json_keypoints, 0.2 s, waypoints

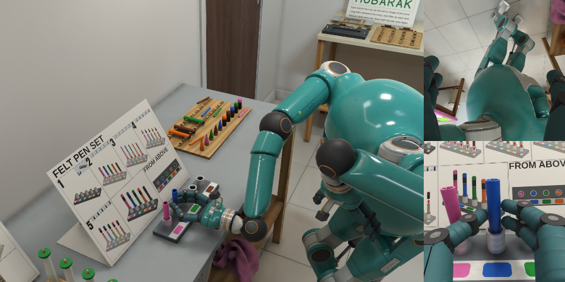R 627 78 70, 85 -53 1, -53 -85 0, 15, tips 0 -17 145, 12 16 147, -12 16 146. L 248 320 210, -34 -24 -91, 60 -80 -1, 126, tips 0 75 145, 12 -74 147, -12 -74 147. Base. Camera 628 976 888, -9 -82 -56, -99 11 0
{"right": {"points": [525.3, 142.0, 69.6, 636.2, 92.9, 70.4, 617.3, 63.0, 70.5], "thumb": [0.0, -16.6, 145.5], "index": [11.5, 15.8, 146.8], "middle": [-11.5, 15.9, 146.4]}, "left": {"points": [288.6, 348.9, 319.5, 291.6, 261.5, 209.5, 204.3, 378.7, 211.1], "thumb": [0.0, 75.1, 145.4], "index": [11.5, -74.1, 146.5], "middle": [-11.5, -74.1, 146.5]}, "base": [0.0, 0.0, 0.000]}

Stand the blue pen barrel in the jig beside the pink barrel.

{"right": {"points": [525.2, 142.1, 69.6, 637.6, 95.3, 70.3, 615.7, 60.7, 70.5], "thumb": [0.0, -18.1, 145.5], "index": [11.5, 19.2, 146.8], "middle": [-11.5, 19.2, 146.5]}, "base": [-0.2, 0.0, 0.000]}
